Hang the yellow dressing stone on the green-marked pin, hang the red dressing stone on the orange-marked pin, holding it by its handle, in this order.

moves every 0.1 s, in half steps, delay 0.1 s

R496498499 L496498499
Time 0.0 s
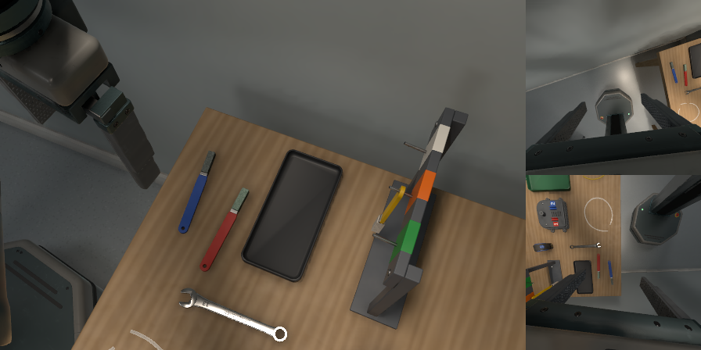C565 R452605309500600500416500554128e456556226 L381583384500600500584500446128e304531416

R500498500501506498500
R504500499499514496494e503506503
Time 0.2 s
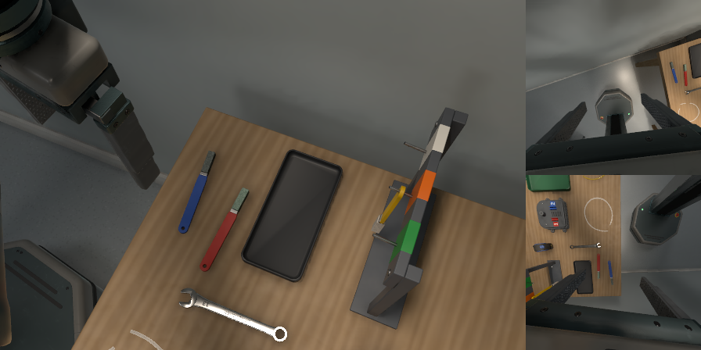C565 R452605309500600500416500555128e456556226 L381583384500600500584500446128e304531416

R513504499500530494500
R523510500499548489492
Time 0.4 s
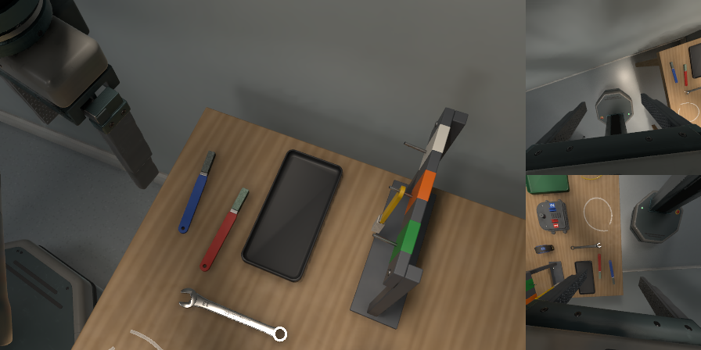C565 R453605309501600500419501558122e456556226 L381583384500600500584500446128e304531416

R534514504501570484500
R545518503502590480492
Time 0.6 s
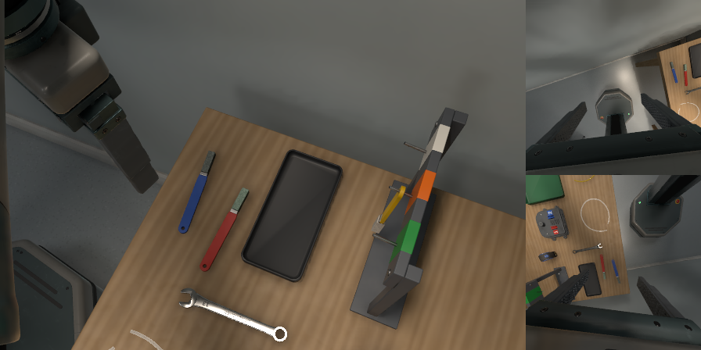C565 R456606309504600499429504570114e457557226 L381583384500600500584500446128e304532416

R553520503505606476500
R558522502508614473492e505488520
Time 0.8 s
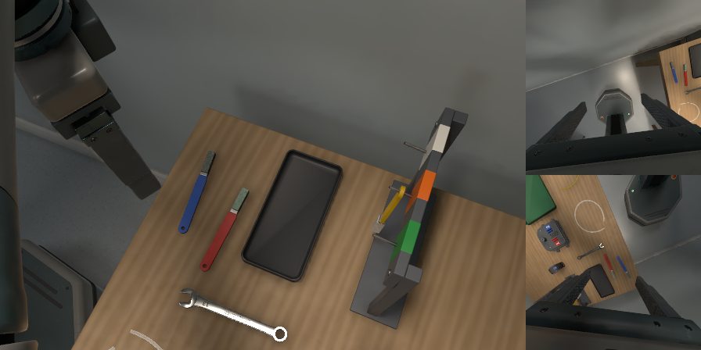C565 R461609309512599497459508591106e457556228 L381583384500600500584500446128e304532416

R560524503511616470500
R560522503514616467492
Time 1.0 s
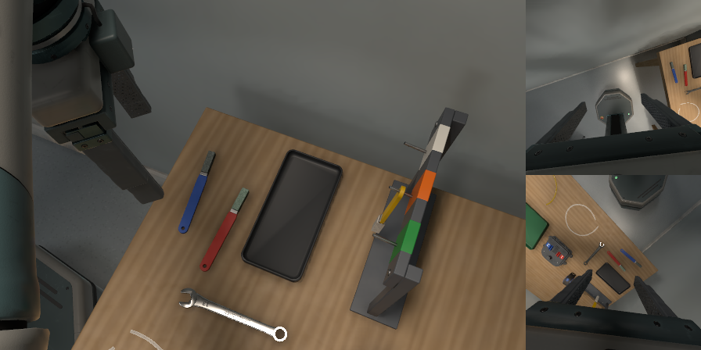C565 R467611310519598494494508600098e458555230 L381583384500600500584500446128e304531416

R560524503520614466500
R560524503525614463492e505494524
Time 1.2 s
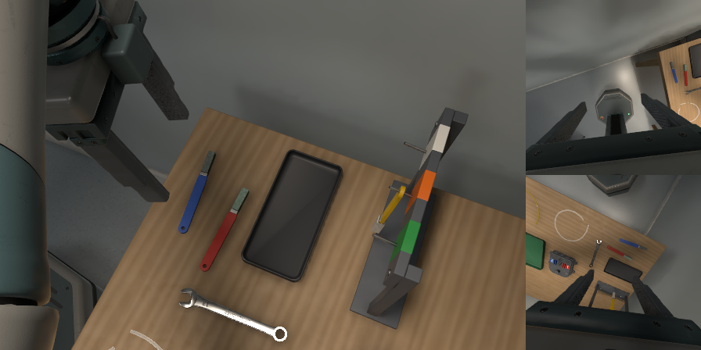C565 R472613310526596490529502596090e458555232 L381583384500600500584500446128e304531416

R562524503529612463500e505494524
R560524503532610461491e506494529
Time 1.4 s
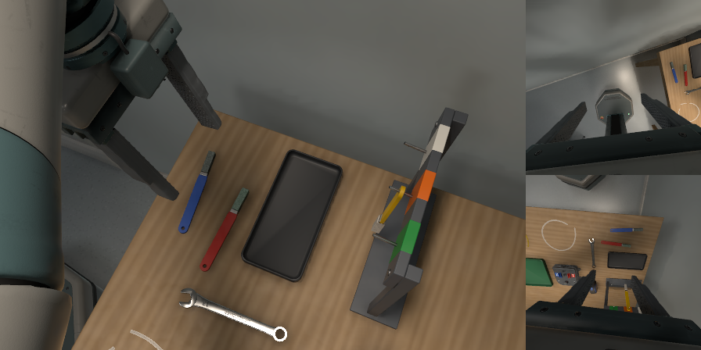C565 R476615310531594488552493585082e459555232 L381583384500600500584500446128e304531416

R560524503537608459500e507498527
R560526503539606457492
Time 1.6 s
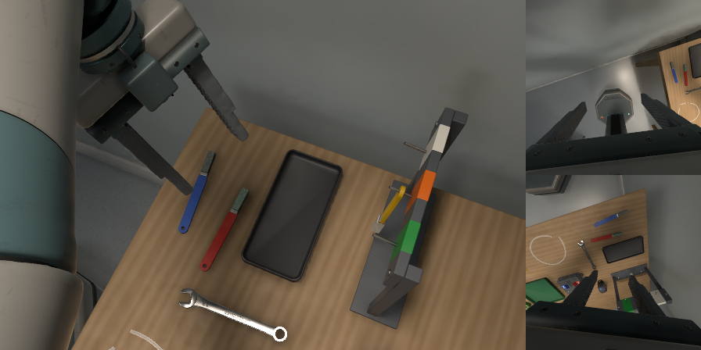C565 R483618310539591485580475555073e459554235 L381583384500600500584500446128e304531416

R560526503544604456500
R560528503548602456492
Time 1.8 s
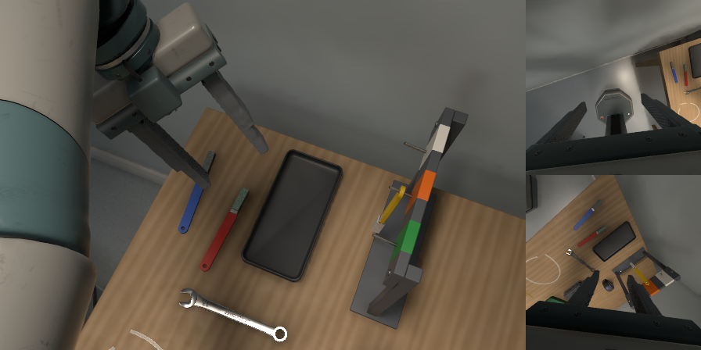C565 R488620311544588483587462532065e460554237 L381583384500600500584500446128e304532416

R560528503551600452500e510510530
R560528503556598451493e509508534
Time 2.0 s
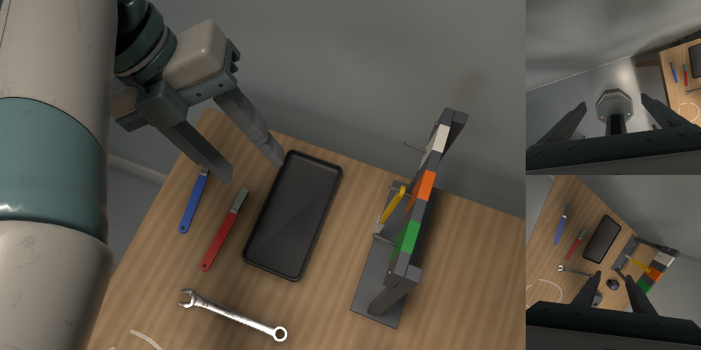C565 R495623311552583480583446490057e461556240 L381583384500600500584500446128e304531416

R558528502558594450500
R558530502562592449495
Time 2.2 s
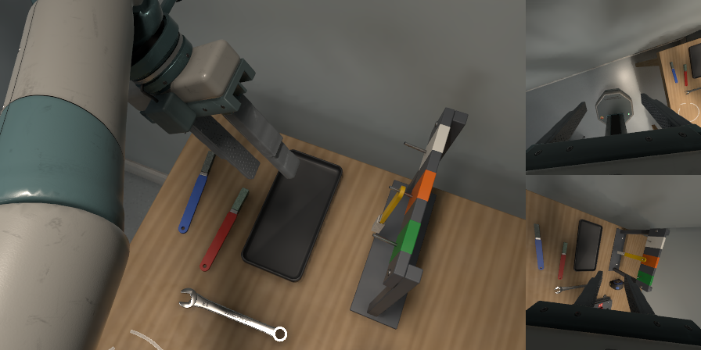C565 R499625311556580478572440465050e461556242 L381583384500600500584500446128e304531416

R557528504565588446500
R559530504568586445500
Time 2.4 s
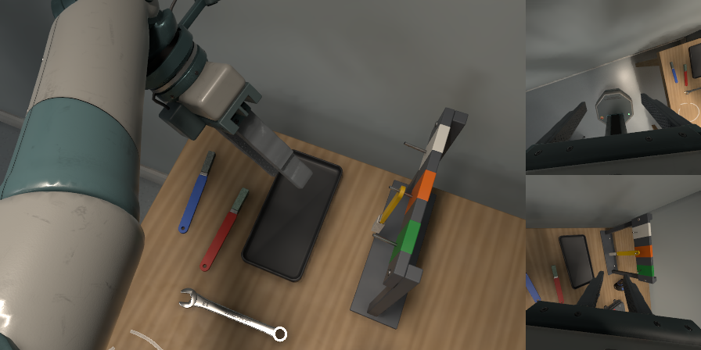C565 R504628311562575475549439437045e462557244 L381583384500600500584500446128e304532416

R559530504570580445500e510526536
R558532502572576446500e509526540
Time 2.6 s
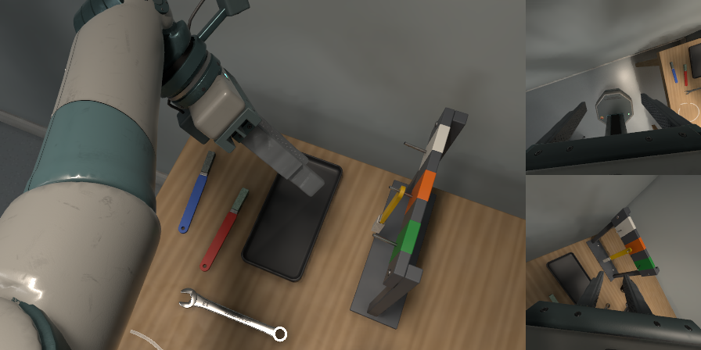C565 R511632312568568472512452413045e464561249 L381583384500600500584500446128e304531416

R558534500569568449500
R556538495561558455497
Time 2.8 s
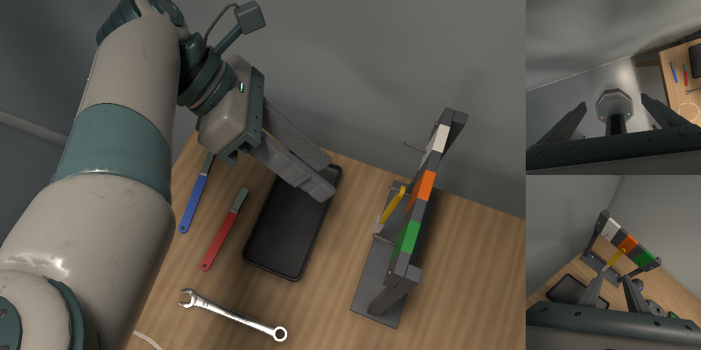C565 R515634312572564471492466406045e464562250 L381583384500600500584500446128e304531416

R552538492548544464500
R546536490535530473500
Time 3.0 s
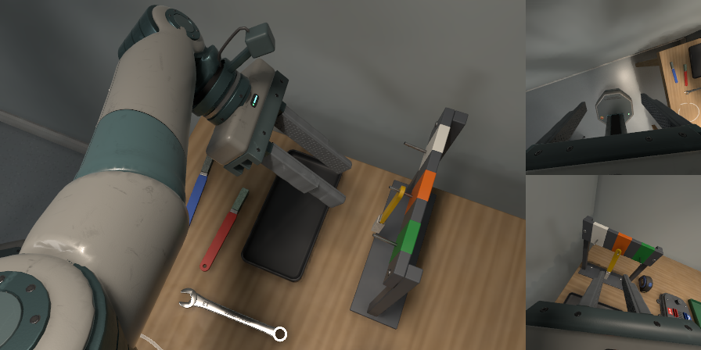C565 R521639311575558469469489406042e465566254 L381583384500600500584500446128e304531416

R534528491520516483500
R523520492
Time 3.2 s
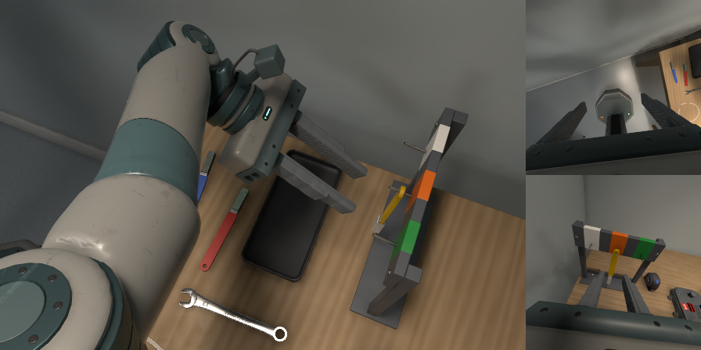C565 R525642310577556468462498407042e465569255 L381583384500600500584500446128e304531416

R512512495503502497500
hold
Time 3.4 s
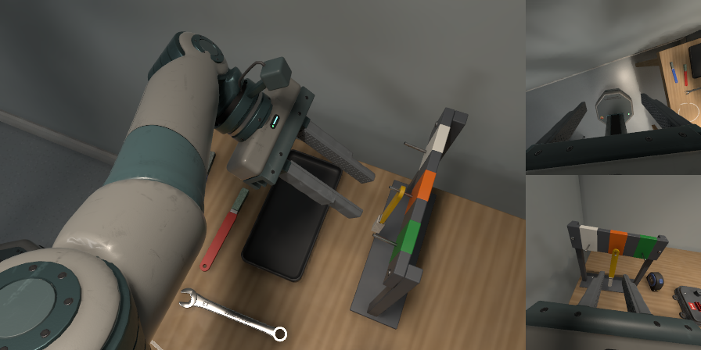C565 R527644310577555468461500408042e465569255 L381583384500600500584500446128e304531416

hold
hold
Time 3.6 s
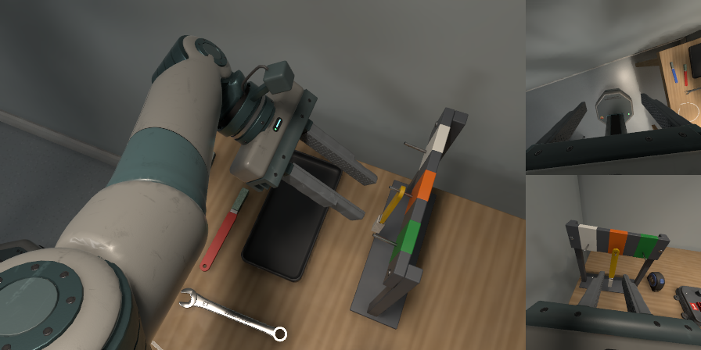C565 R527644310577555468461500408042e465570255 L381583384500600500584500446128e304531416

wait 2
R496494499
R494494498
R494494498
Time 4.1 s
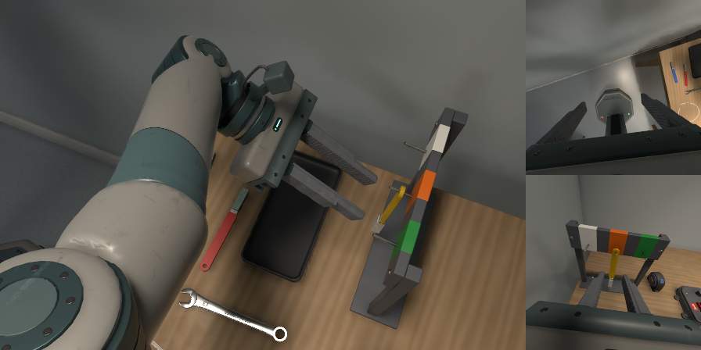C565 R527644310577555468461500408042e465570255 L381583384500600500584500446128e304531416

hold
hold
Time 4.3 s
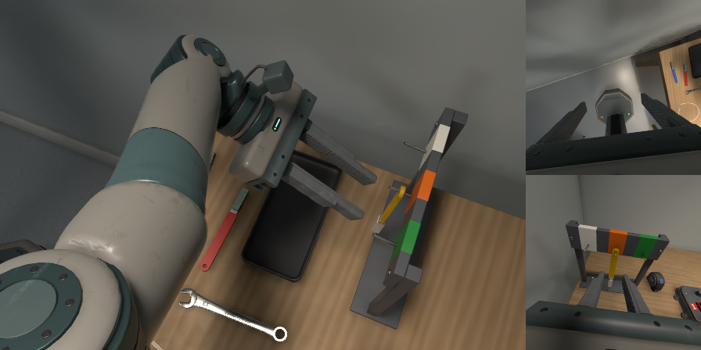C565 R527644310577555468461500408042e465570255 L381583384500600500584500446128e304531416

R505498497
R514502494
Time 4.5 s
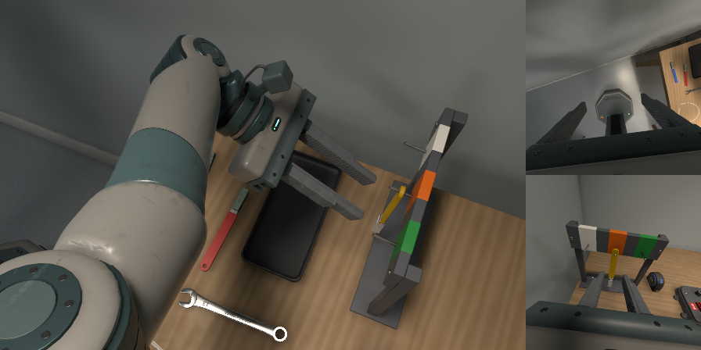C565 R527644310577555468461500408042e465570255 L381583384500600500584500446128e304531416

R530506490500498500500
R542510485
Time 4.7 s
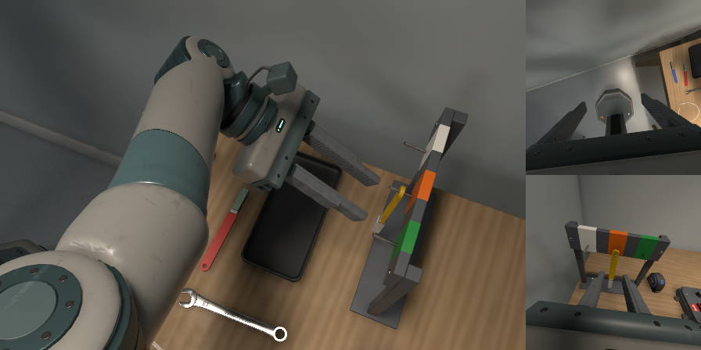C565 R528644309577555468461500408042e465570255 L381583384500600500584500446128e304531416

R546512484500496500500
R542510485
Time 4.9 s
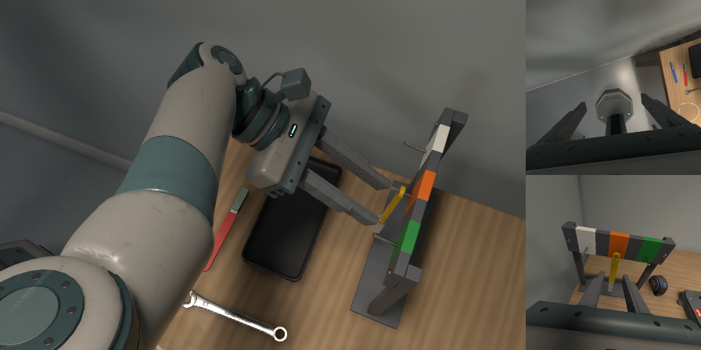C565 R533645308577555468462500408042e465570254 L381583384500600500584500446128e304531416

R531506488
R517500492
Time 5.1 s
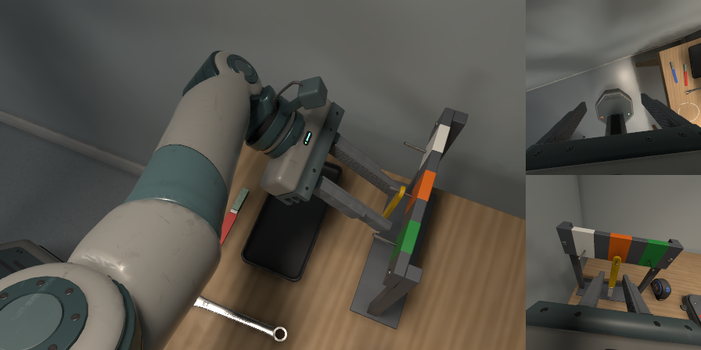C565 R537647306577555469463500407042e465571253 L381583384500600500584500446128e304531416

R506498495
hold
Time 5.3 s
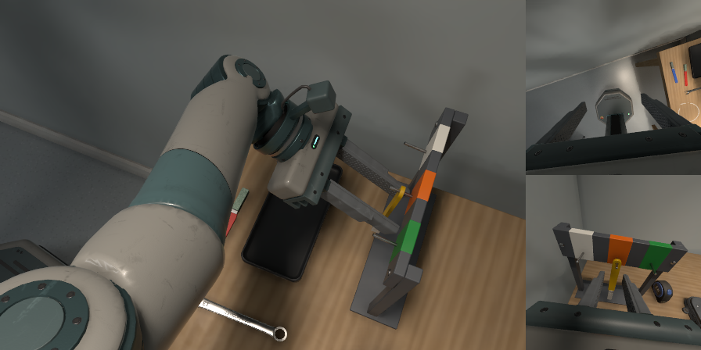C565 R538647306577555469463500407042e465572253 L381583384500600500584500446128e304531416

hold
R498498499500500500460
R498498499500500500460
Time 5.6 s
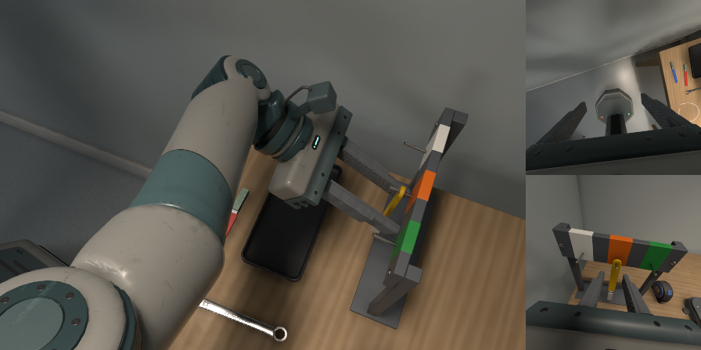C565 R538647306578555469463500407042e465572253 L381583384500600500584500446128e304531416

R498496499500500500467
hold
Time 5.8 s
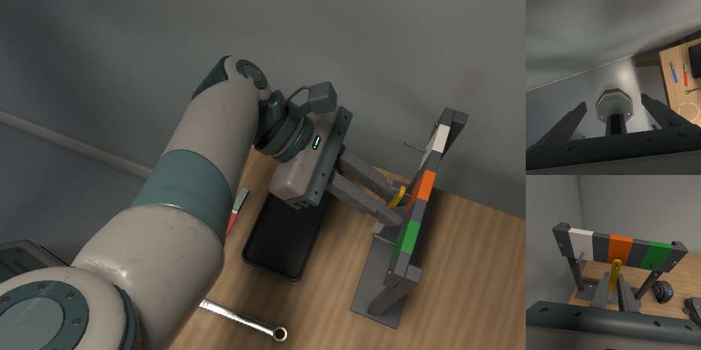C565 R538647306577555469463500407015e465572253 L381583384500600500584500446128e304531416

R496496499
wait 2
R494496500
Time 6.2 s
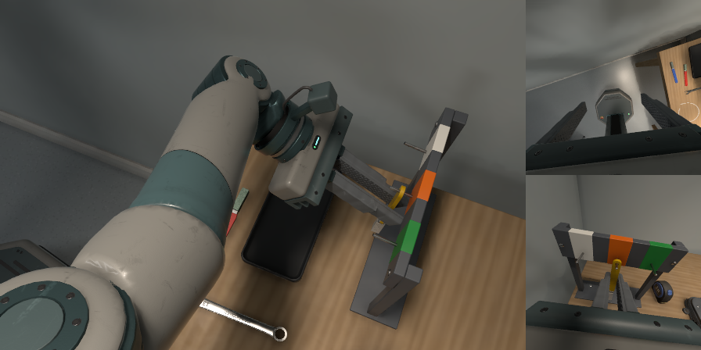C565 R538647306577555469463500407015e465572253 L381583384500600500584500446128e304531416

R491496502501502502500
R484494504
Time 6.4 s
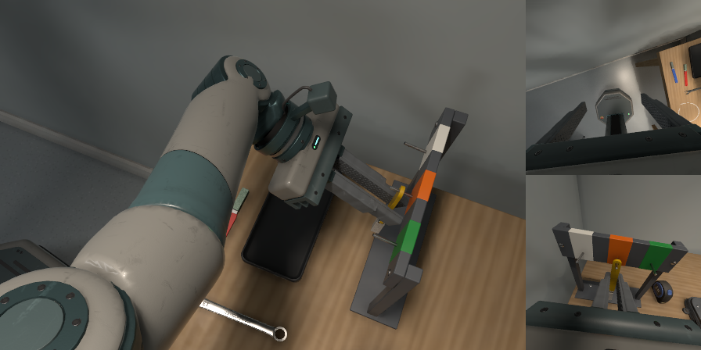C565 R538647306577555469463500407015e465572253 L381583384500600500584500446128e304531416

R477492506503502505500
R470492510503502505500
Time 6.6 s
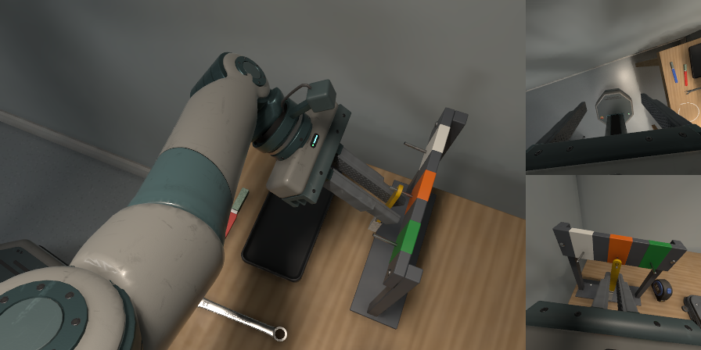C565 R536647307576557469462500407015e465571253 L381583384500600500584500446128e304531416

R464492510502502507500
R459492507502502507500
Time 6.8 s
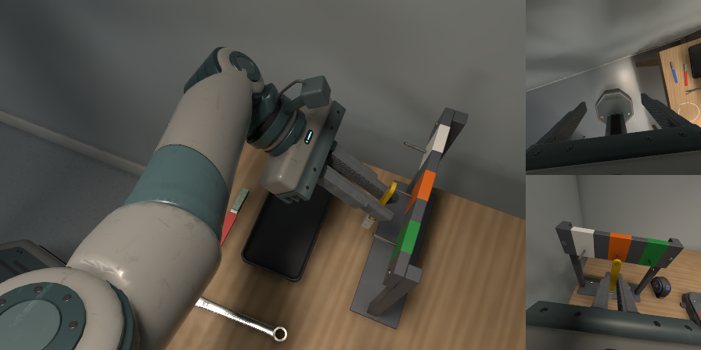C565 R535646307575558469462500408015e465571253 L381583384500600500584500446128e304531416

R455492497502500507500
R455494477503500505500
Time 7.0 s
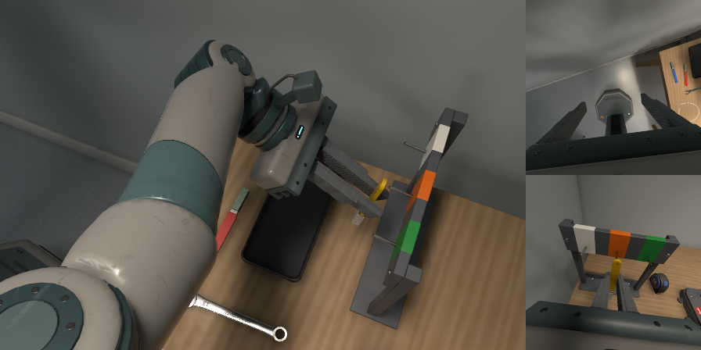C565 R530646308574560469462500408015e465571252 L381583384500600500584500446128e304531416

R456496458503500505500
R460496443
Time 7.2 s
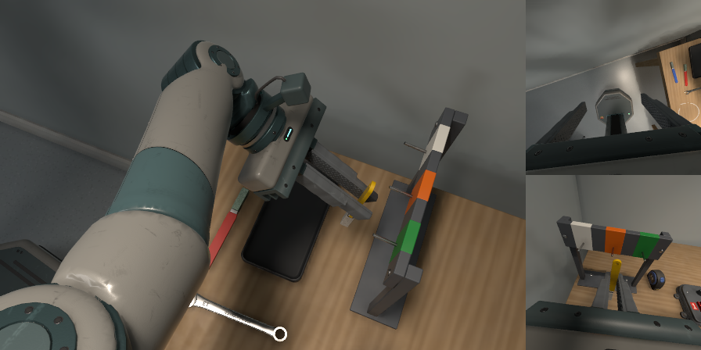C565 R526646305573561470462500408015e464571247 L381583384500600500584500446128e304531416

R467496441
R475496449501502502500e490502455
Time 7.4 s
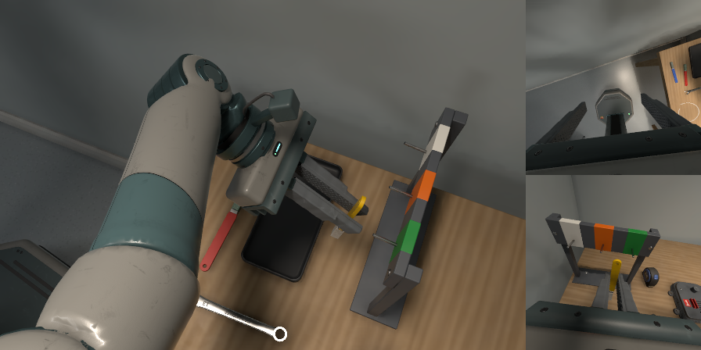C565 R524646301572562470462501408015e464572244 L381583384500600500584500446128e304531416

R483498464
R489498480
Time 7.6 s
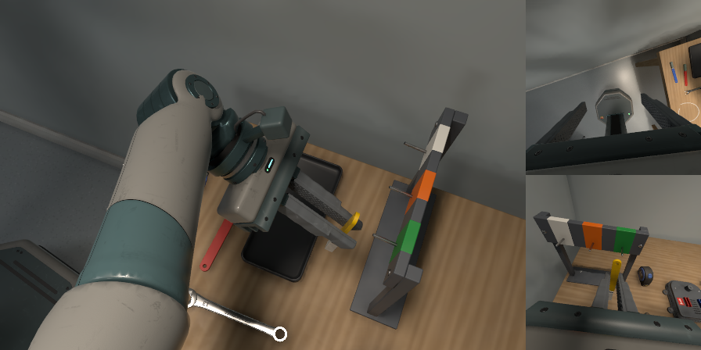C565 R522646296572563470461501408015e462572237 L381583384500600500584500446128e304531416

R494498492
hold
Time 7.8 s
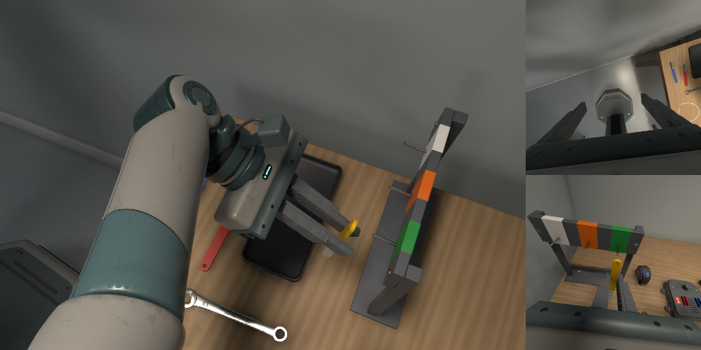C565 R521646295572563470461501408015e462572237 L381583384500600500584500446128e304531416

hold
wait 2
R499496498
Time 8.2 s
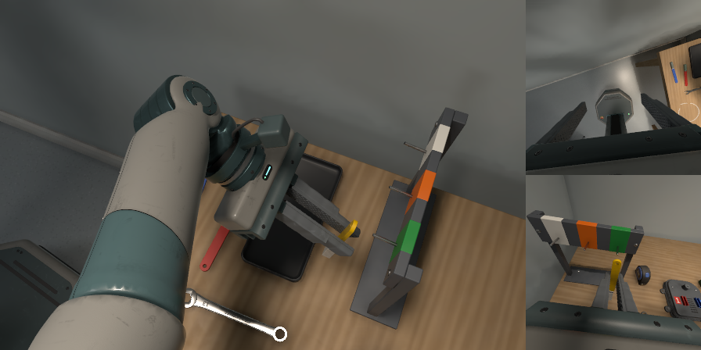C565 R521646295572563470461501408015e462572236 L381583384500600500584500446128e304531416

R503498497500498500500
R506498495e501512498
R507498496
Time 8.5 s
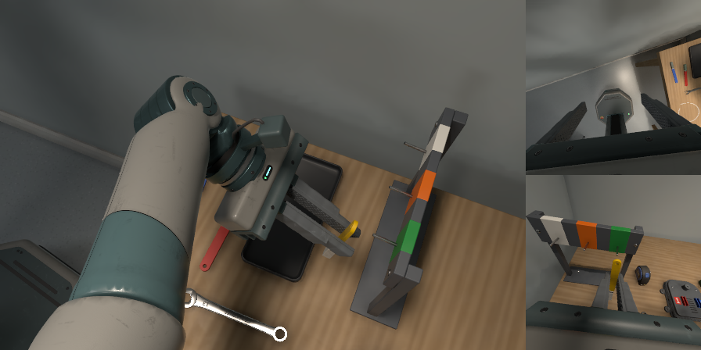C565 R522646295572563470461501408015e462573236 L381583384500600500584500446128e304531416

R508498494
R510498495499498498500
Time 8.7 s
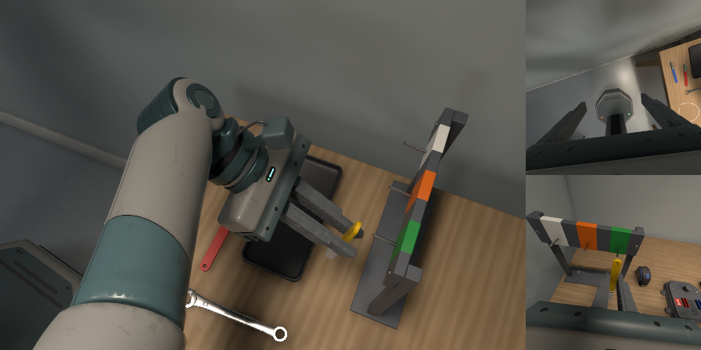C565 R523646295572563471462500408015e462573235 L381583384500600500584500446128e304531416

R510498495
R510498495
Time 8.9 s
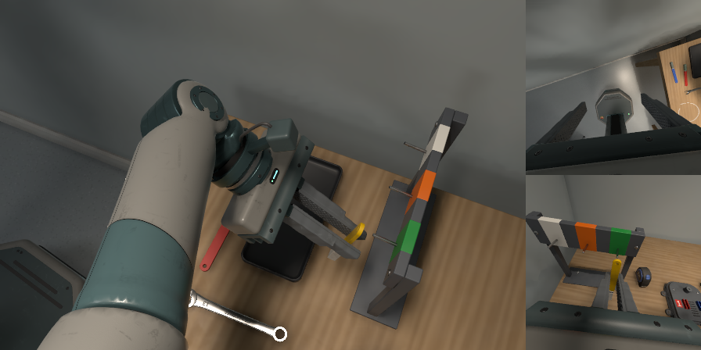C565 R524646294572563471462500407015e462574235 L381583384500600500584500446128e304531416

R510498495
R510498495
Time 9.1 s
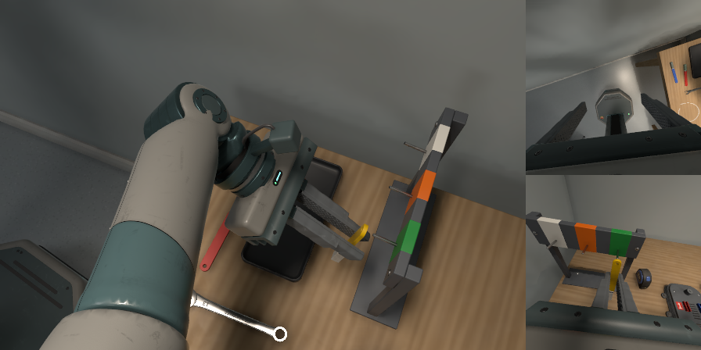C565 R525646294572563471462500407015e462574235 L381583384500600500584500446128e304531416

R510498495
R510498495
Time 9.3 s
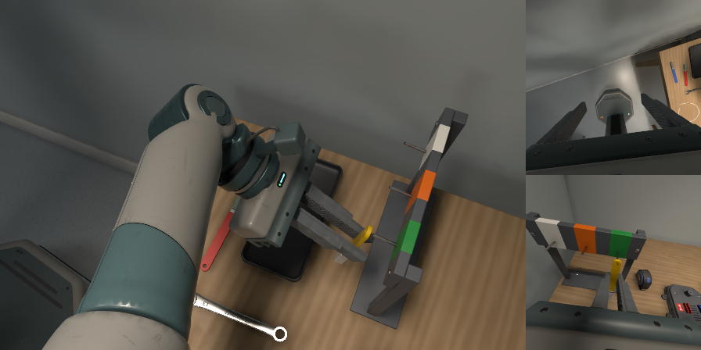C565 R526646293572563471462500407015e462574235 L381583384500600500584500446128e304531416

R510498495
R510498495
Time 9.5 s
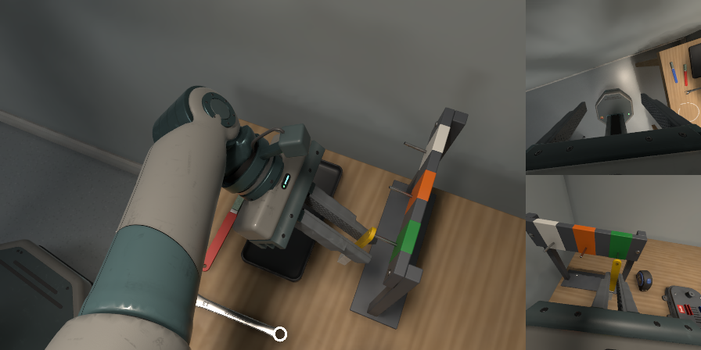C565 R527646293572563471462500407015e461574235 L381583384500600500584500446128e304531416

R510498495499500496500
R510498495
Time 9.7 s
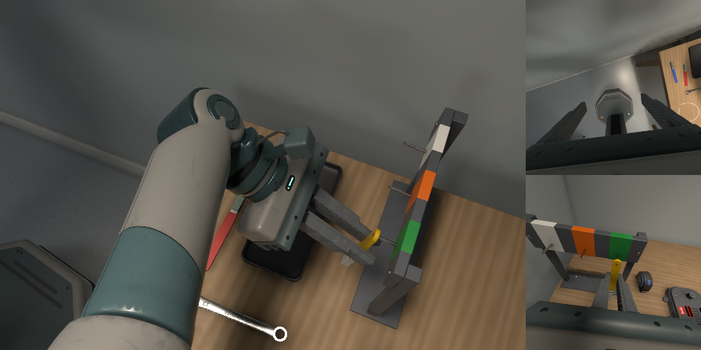C565 R529647292572562471462500407015e461574234 L381583384500600500584500446128e304531416

R510498495498500493500
R510498495498500493500
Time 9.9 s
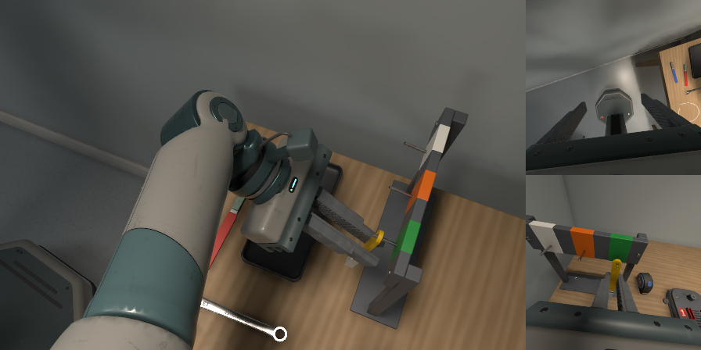C565 R530647292573561470462500407015e462574235 L381583384500600500584500446128e304531416

R510498493498500493500
R508498494497500495500
